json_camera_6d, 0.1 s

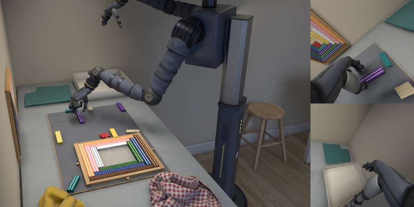R -248 -449 1936, -1 91 40, -88 -20 43, 96, tips 15 -12 123, 21 106 124, 4 106 125, -13 107 122, -28 104 102. L -392 36 1764, -2 91 41, 93 -14 35, 27, tips 15 -26 124, 24 -68 125, 7 -68 125, -10 -40 66, -22 -39 60. Base. Camera 804, 1 -91 -40
{"right": {"position": [-0.248, -0.449, 1.936], "rotation": [-0.474, 0.350, -0.808, -0.881, -0.201, 0.429], "gripper": 0.096, "thumb": [0.015, -0.012, 0.123], "index": [0.021, 0.106, 0.124], "middle": [0.004, 0.106, 0.125], "ring": [-0.013, 0.107, 0.122], "little": [-0.028, 0.104, 0.102]}, "left": {"position": [-0.392, 0.036, 1.764], "rotation": [-0.372, -0.382, 0.846, 0.928, -0.136, 0.347], "gripper": 0.027, "thumb": [0.015, -0.026, 0.124], "index": [0.024, -0.068, 0.125], "middle": [0.007, -0.068, 0.125], "ring": [-0.010, -0.040, 0.066], "little": [-0.022, -0.039, 0.060]}, "base": [0.000, 0.000, 0.000]}

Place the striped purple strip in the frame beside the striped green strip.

{"right": {"position": [-0.248, -0.449, 1.936], "rotation": [-0.474, 0.350, -0.808, -0.881, -0.201, 0.429], "gripper": 0.096, "thumb": [0.015, -0.012, 0.123], "index": [0.021, 0.106, 0.124], "middle": [0.004, 0.106, 0.125], "ring": [-0.013, 0.107, 0.122], "little": [-0.028, 0.104, 0.102]}, "left": {"position": [-0.393, 0.043, 1.766], "rotation": [-0.364, -0.383, 0.849, 0.931, -0.133, 0.339], "gripper": 0.027, "thumb": [0.015, -0.025, 0.124], "index": [0.024, -0.068, 0.125], "middle": [0.007, -0.068, 0.125], "ring": [-0.010, -0.040, 0.066], "little": [-0.021, -0.039, 0.060]}, "base": [0.000, 0.000, -0.001]}
